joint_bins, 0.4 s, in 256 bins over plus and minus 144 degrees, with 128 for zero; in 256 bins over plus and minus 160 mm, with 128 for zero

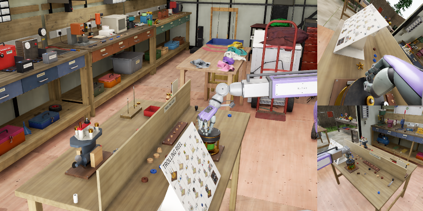R joints -15 85 105 28 -59 -51, 658 255 144, -1 0 -100, 54 84 -1, 15, tips 15 32 122, 24 61 123, 7 63 123, -8 32 78, -18 32 70. Torso joints 701. Base. Camera 333 1837 907, 33 -87 -36, -94 -35 0

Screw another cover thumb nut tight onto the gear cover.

121 128 110 93 133 189 0 129 140 124 127 125 127 127 120 125 128 127 125 129 127 124 128 128 128 128
